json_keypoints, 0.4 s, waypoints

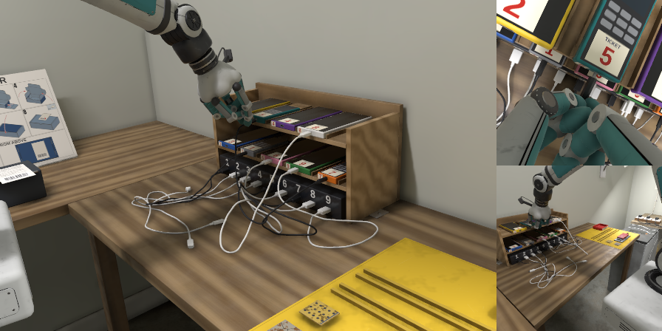R 668 148 179, 49 -2 -87, -24 -96 -12, 2, tips 0 -4 142, -21 7 89, 6 7 147, 15 2 113, 9 -6 116. Base. Camera 165 -793 459, 45 83 -34, 86 -50 -7
{"arm": {"points": [609.9, 150.3, 283.8, 671.0, 159.2, 180.2, 665.7, 137.6, 177.7], "thumb": [0.0, -3.6, 142.1], "index": [-21.5, 6.8, 89.4], "middle": [6.0, 7.3, 147.5], "ring": [14.5, 2.3, 113.3], "little": [8.9, -6.3, 115.6]}, "base": [0.0, 0.0, 0.000]}

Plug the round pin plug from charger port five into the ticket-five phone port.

{"arm": {"points": [613.6, 152.4, 279.3, 677.0, 171.7, 176.8, 666.5, 129.4, 171.8], "thumb": [0.0, -25.8, 144.6], "index": [-20.1, 6.6, 93.2], "middle": [13.5, 16.6, 147.7], "ring": [10.8, -12.1, 99.5], "little": [16.2, 5.0, 99.5]}, "base": [0.0, 0.1, 0.000]}
